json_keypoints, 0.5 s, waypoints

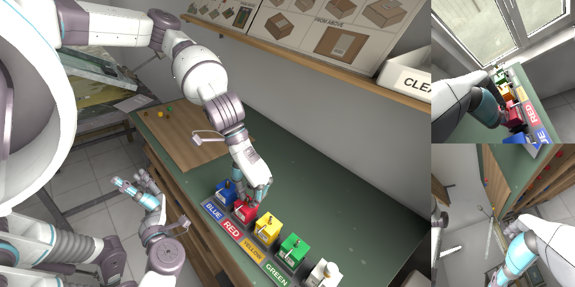R 224 25 907, -29 82 50, 51 57 -64, 119, tips 21 -14 152, 30 130 154, 6 130 155. L 470 -203 889, 1 -4 -100, -21 98 -4, 2, tips 21 -42 153, 24 -72 155, 9 -56 79. Base. Camera 171 -463 1395, 45 63 -63, 83 -56 3
{"right": {"points": [259.0, -73.2, 847.3, 188.1, -15.0, 951.3, 259.2, 64.6, 862.3], "thumb": [21.3, -13.6, 151.9], "index": [29.9, 129.6, 153.6], "middle": [5.8, 130.3, 154.5]}, "left": {"points": [469.4, -198.6, 1008.6, 468.1, -192.7, 888.3, 472.6, -213.8, 889.2], "thumb": [21.4, -41.8, 152.9], "index": [24.1, -71.9, 154.8], "middle": [9.0, -55.7, 79.1]}, "base": [0.0, 0.0, 0.000]}

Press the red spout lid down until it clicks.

{"right": {"points": [259.3, -73.4, 847.1, 188.5, -15.2, 951.2, 259.6, 64.4, 862.1], "thumb": [21.2, -13.5, 151.9], "index": [30.0, 129.5, 153.6], "middle": [5.7, 130.2, 154.5]}, "left": {"points": [469.3, -199.5, 991.7, 468.0, -194.1, 871.4, 472.1, -213.7, 872.2], "thumb": [22.9, -49.9, 150.9], "index": [25.1, -64.3, 152.5], "middle": [9.0, -55.8, 79.2]}, "base": [0.1, -0.1, 0.000]}
